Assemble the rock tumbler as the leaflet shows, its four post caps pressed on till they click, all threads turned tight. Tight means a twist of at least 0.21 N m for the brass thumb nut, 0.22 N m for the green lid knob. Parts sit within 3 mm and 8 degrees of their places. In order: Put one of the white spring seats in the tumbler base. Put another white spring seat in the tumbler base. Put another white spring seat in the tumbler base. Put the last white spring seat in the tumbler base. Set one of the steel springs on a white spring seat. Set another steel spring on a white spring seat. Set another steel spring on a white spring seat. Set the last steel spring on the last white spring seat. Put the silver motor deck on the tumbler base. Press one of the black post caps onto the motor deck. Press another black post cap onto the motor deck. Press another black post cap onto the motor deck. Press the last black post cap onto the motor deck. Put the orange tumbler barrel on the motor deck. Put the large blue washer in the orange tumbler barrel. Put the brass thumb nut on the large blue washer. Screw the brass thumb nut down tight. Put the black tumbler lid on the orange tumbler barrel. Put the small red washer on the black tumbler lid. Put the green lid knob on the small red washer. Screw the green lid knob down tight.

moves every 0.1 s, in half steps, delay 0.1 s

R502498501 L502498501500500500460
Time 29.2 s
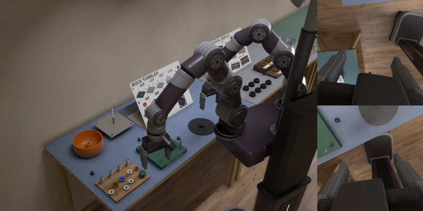C535 R564743601499600500587500550094e607633586 L494728480500600501586500550094e540624505

R510498502 L504502506500500500460
R519498507 L504508515500498500462
R540494514 L502522534500496500500
R562490524 L502536554500494500500
R582490531 L504548572499494502500
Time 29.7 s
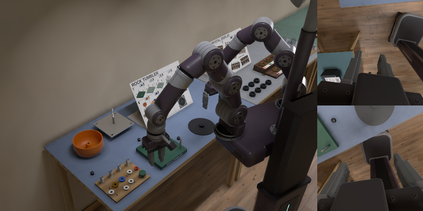C535 R569742603499600500587501550094e610632587 L494732485500600501585499552035e539625506

R595488537 L504554583499492502500
R599486539 L504558588502492501500
R601486538 L504560588502492501500
R600488537 L502560587502490501500
R601488538 L502560587502490501500
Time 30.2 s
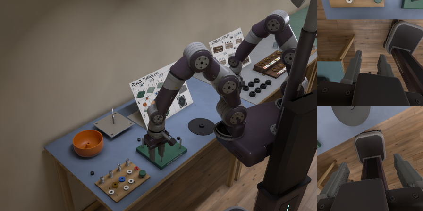C535 R597739614498600500587501550094e628624590 L494748509500600500581500559035e529630515

R603488539 L503560589502492501500
R601488538 L503560589501492503500
R601486538 L503560589501490503500
R601486538 L504560588502490501500
R603488539499500497500 L503560589502492501500
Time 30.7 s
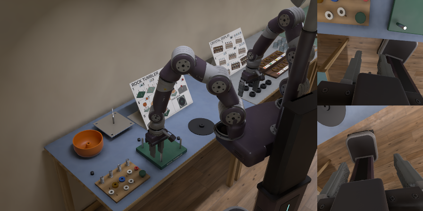C535 R623736624498600500587501550094e642620591 L495765532500600499575500566035e518641530

R603488539 L503560589502492501500
R601486540 L503558589502490501500
R601486540 L503560589502490501500
R596488535 L503558579504492502500
R588490534 L503558565504492502500
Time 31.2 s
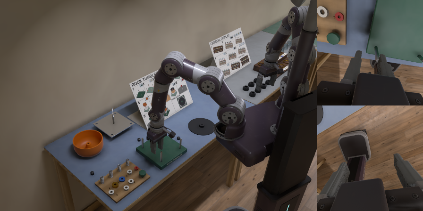C535 R649733634499600500587501550094e653620593 L495781555500600500570500572035e512656548

R570492526 L500548542502492501500
R547494517 L500536520502494501500
R527494508 L500520504502496501500
L501508498
hold
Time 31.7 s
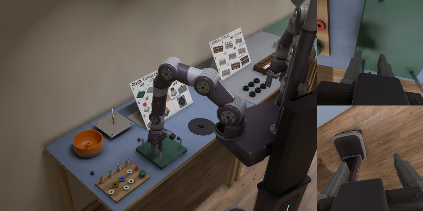C535 R660731638500600500587500550094e656620594 L496790560500600500566500575035e510664553

hold
hold
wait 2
R503498497 L501496498
hold
hold
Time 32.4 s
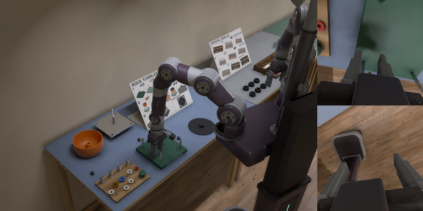C535 R660731638500600500587500550094e656620594 L495789560500600500566500575035e510663553

L503498499
B501505505
B504516516
B508531532
B510544545
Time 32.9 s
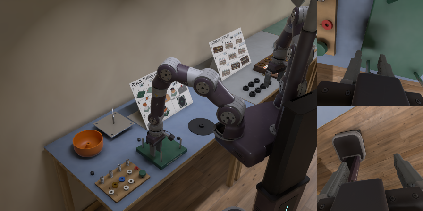C535 R651732639499600500584501554094e647620594 L490788553499600500563500578035e502663546

B512553554
B512556556
B512553553
L509494500 B510545545
B507531532
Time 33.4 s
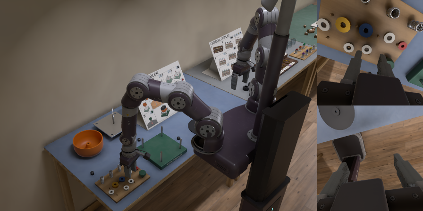C535 R604731632501600500573499568094e615620590 L461790520500600501548499588035e480663519

B503515517
hold
hold
hold
hold
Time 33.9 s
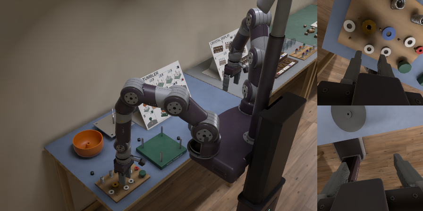C535 R596732631500600500570500571094e603620587 L458789512500600500544500590035e473663509

hold
hold
hold
hold
R504500500
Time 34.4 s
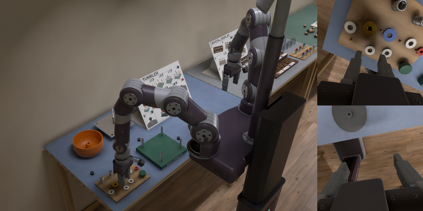C535 R595731630500600500570500571094e603620587 L457789511500600500544500590035e473663508

hold
hold
hold
hold
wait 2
L503512497
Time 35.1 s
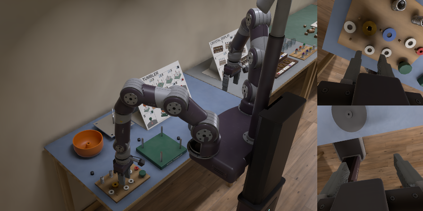C535 R595731630500600500570500571094e603620587 L458789512500600500544500590035e473663508

L505528498
L506546496
L508556497
L505546498
L503528499
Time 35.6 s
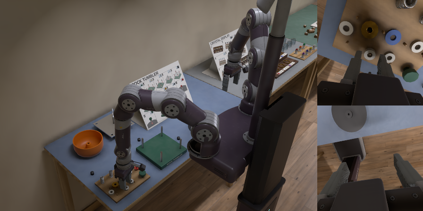C535 R595731630500600500570500571094e603620587 L459800511500600500544500590035e470674509

hold
L503502499
L503498499
L503498499500500500484
hold
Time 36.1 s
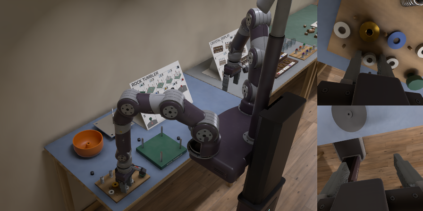C535 R595731630500600500570500571094e603620587 L459803511500600500544500590035e469676509

hold
hold
L501498498500500500492
hold
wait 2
L503486499
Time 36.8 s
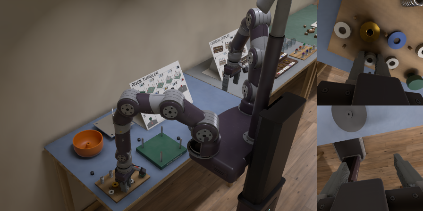C535 R595731630500600500570500571094e603620587 L459803511500600500544500590025e469676509

L503472499
L503450499
L504434502
L513432510
L527444523
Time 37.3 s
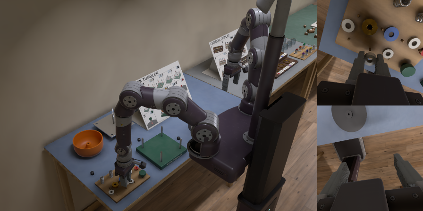C535 R595731630500600500570500571094e603620587 L460790512500600500544500590025e473663509

L543462544
L561474563
L570480572
L574480574
L576480575
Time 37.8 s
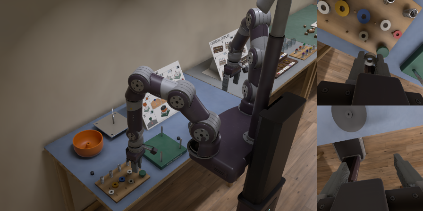C535 R595731630500600500570500571094e603620587 L475782527500600500544500590025e483655524

L573478576
L571478575
L569478574
L565480570
R501498498 L557482564
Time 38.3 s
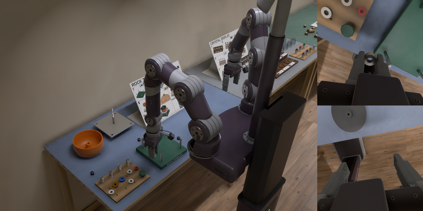C535 R595731630500600500570500571094e603620587 L492778544499600499544501590025e496651538

L541486545
L524490529
L509494513
hold
hold
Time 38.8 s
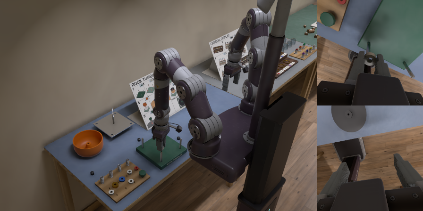C535 R595731630500600500570500571094e603620587 L500776553500600500544500590025e505649546

L501498498
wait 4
L499500497
hold
L500500496
L500498496
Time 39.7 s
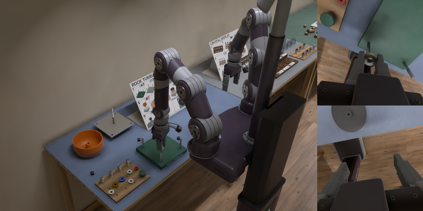C535 R595731630500600500570500571094e603620587 L500776553500600500544500590025e505649546

hold
hold
L503508495
L505516494
L503518493
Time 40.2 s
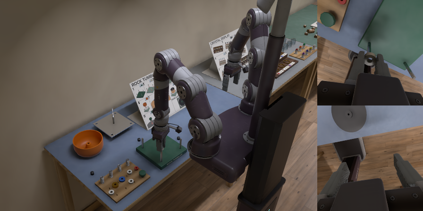C535 R595731630500600500570500571094e603620587 L500778552500600500544500590025e505651545

L503518493
L503516495
L502512496
L501506498
hold
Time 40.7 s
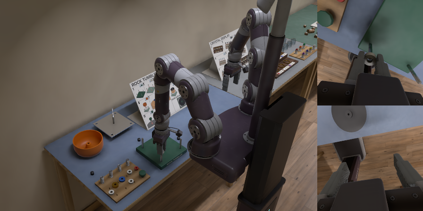C535 R595731630500600500570500571094e603620587 L500782551500600500544500590025e506655544

hold
L502508496
L502520496
L501538498
L500550500
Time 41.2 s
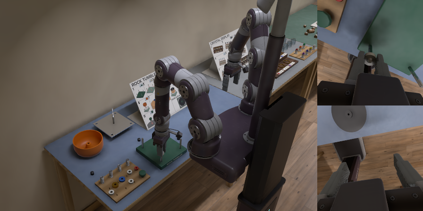C535 R595731630500600500570500571094e603620587 L501786551500600500544500590025e506659545

L500552500
L500546500
L501534498
L501520498500500500511
hold
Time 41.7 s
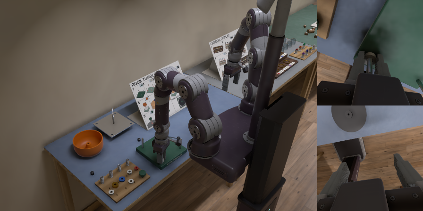C535 R595731630500600500570500571094e603620587 L501798551500600499544501590036e505670545

L498500499
hold
hold
hold
L501484498
L501468498
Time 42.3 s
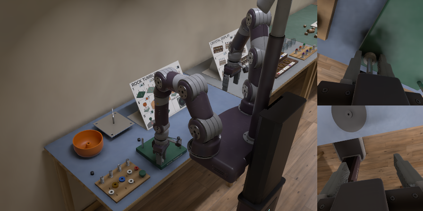C535 R595731630500600500570500571094e603620587 L500797551500600499544501590036e505670545

L502440496
L502420496
L502414496500496500500
L502420496501492498500
L494446495501488498500
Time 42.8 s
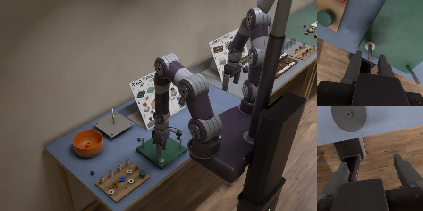C535 R595731630500600500570500571094e603620587 L500780552500600500542500591036e506654545

L486472491500486500500
L475496486498482499500
L464508483498476499500
L450514479500470500500
Re500502500 L441518475500466500500e441516488
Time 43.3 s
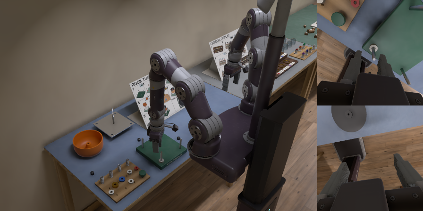C535 R595731630500600500570500571094e603620587 L494775549501600500526500596036e501648542

L443516476500466500500
L449516477499470502500
L451514477499472502500
L446516473499468502500
L436518471497464503500
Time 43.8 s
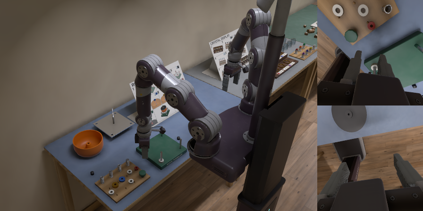C535 R595731630500600500570500571094e603620587 L479780544501600500497500600036e488652537

L434518472497462503500
L439516474497464501500
L456512482499470502500
L468510488501476503500
L476518489499478502500
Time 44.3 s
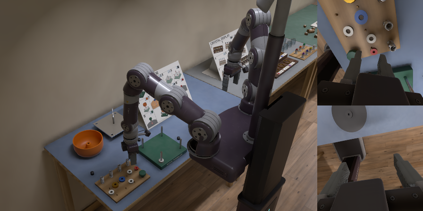C535 R595731630500600500570500571094e603620587 L464785538501600500465500594036e478659530

L480524491500480500500
L489524495500484500500
L495518497501488503500
L500510500
hold
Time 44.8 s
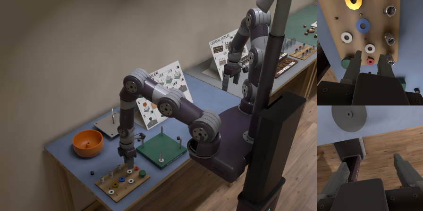C535 R595731630500600500570500571094e603620587 L460790537500600500453500588036e475664529

L503498499
hold
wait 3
L502498501
hold
hold
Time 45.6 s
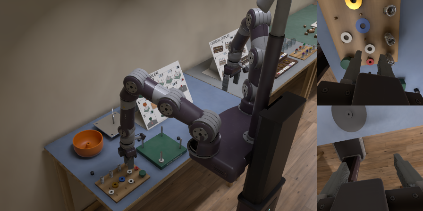C535 R595731630500600500570500571094e603620587 L461790537500600500453500588036e475664529

L501500498
L501512498
L501526498
L501542498
L501552498
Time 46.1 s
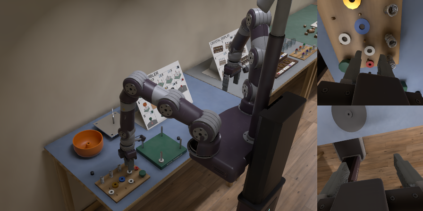C535 R595731630500600500570500571094e603620587 L461794537500600500453500588036e474667530

L502544496500500500500
L501528498
hold
L503502499
L503498499
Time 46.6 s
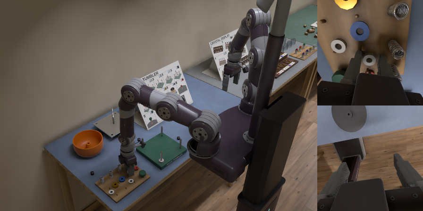C535 R595731630500600500570500571094e603620587 L461803537500600500453500588036e472676531

L503498499500500500483
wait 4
L501498498500500500492
hold
hold
L501488498
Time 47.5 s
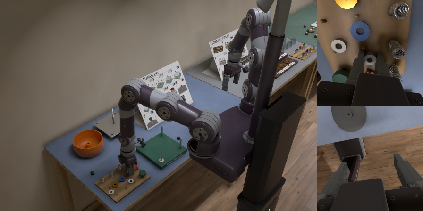C535 R595731630500600500570500571094e603620587 L461803537500600500453500588025e472676531

L503472499
L503448499
L502428501
L504416506500498500500
L508418517
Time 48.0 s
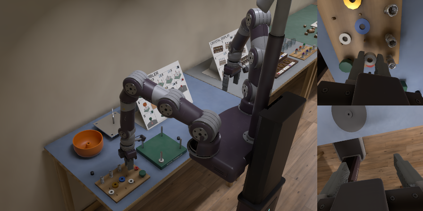C535 R595731630500600500570500571094e603620587 L461791537500600500453500588025e474666530

L516434538498494499500
L523456559499490497500
L531476580501488498500
L535486596502488501500
L537490601502488501500
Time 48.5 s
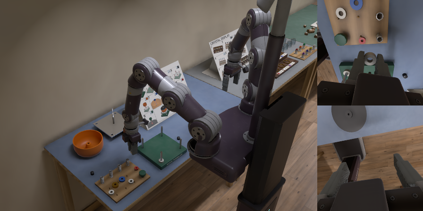C535 R595731630500600500570500571094e603620587 L466778552500600499446501584025e484655536

L537492596500488500500
L534494588501488498500
L529494575503490499500
L521494556503494499500
L513496534502496501500
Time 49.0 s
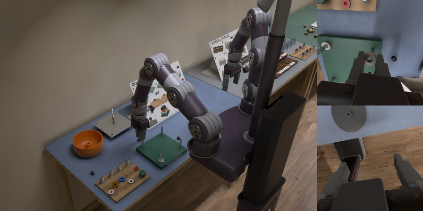C535 R595731630500600500570500571094e603620587 L475776576500600499438501578025e496657550

L507498514
hold
L501500498
hold
hold
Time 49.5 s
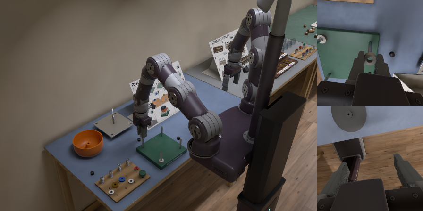C535 R595731630500600500570500571094e603620587 L475776578500600500437500578025e497657551

L503506499
L504514502
L504520502
L504520500501500498500
L503518499
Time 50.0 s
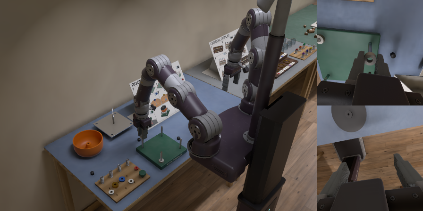C535 R595731630500600500570500571094e603620587 L476780578500600500437501578025e496661553

L501514498
hold
hold
hold
hold
L503508499
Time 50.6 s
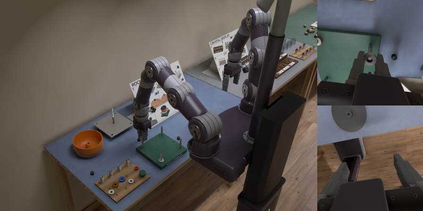C535 R595731630500600500570500571094e603620587 L476782578501600500437501578025e496662553

L503518499
L502538501
L502552501
L502554501
L502548501
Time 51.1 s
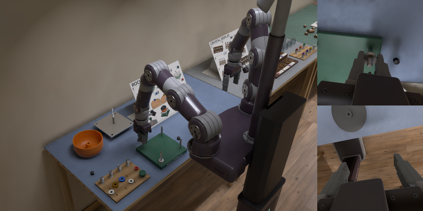C535 R595731630500600500570500571094e603620587 L476790578501600499437501578025e494669555

L500534500
L501520498502500501511
L501508498
hold
hold
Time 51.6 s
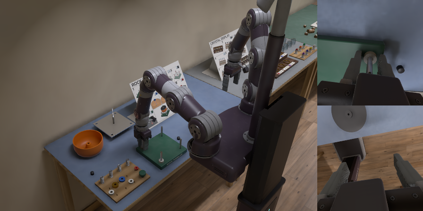C535 R595731630500600500570500571094e603620587 L476798578501600500437501578036e493676557

hold
L501498498
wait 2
L501484498
L501468498
L501440498
L501418498
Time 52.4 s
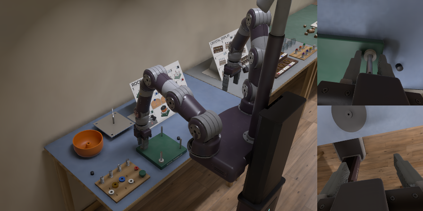C535 R595731630500600500570500571094e603620587 L476794578501600500437500578036e494670556

L502410496498502499500
L501416494498504499500
L498444486500506500500
L496472474500508500500
L490496454498510499500
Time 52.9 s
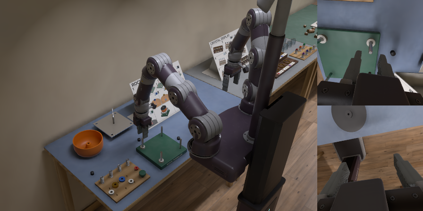C535 R595731630500600500570500571094e603620587 L476775577500600500439500579036e497656551

L486508434498514499500
L481516412500518500500
L479520398500520500500
L477520388500520500500
L477520388500522500500
